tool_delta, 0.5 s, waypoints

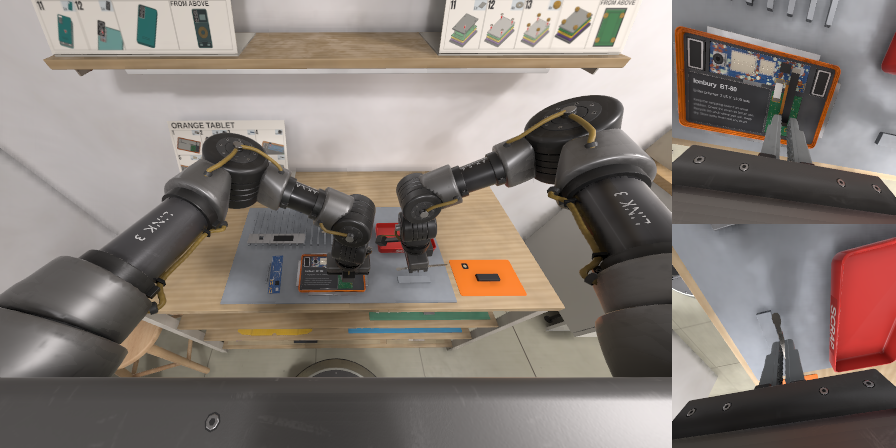R 229 609 314, 21 98 0, -1 0 100, 5. L 31 628 293, 0 99 12, 100 0 0, 10. Base. Head 0 52. Camera 669, 0 79 61, 100 0 0

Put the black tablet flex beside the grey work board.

R501500500500500500495 L586425506500500500499 B500500500
